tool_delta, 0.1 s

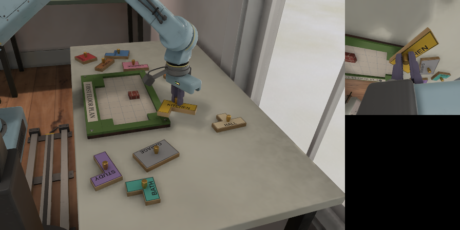R 29 449 743, 1 100 0, 69 -1 -73, 12. Base. Camera 537, 2 57 82, 100 -4 0

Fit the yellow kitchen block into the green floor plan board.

R506463501500500519488
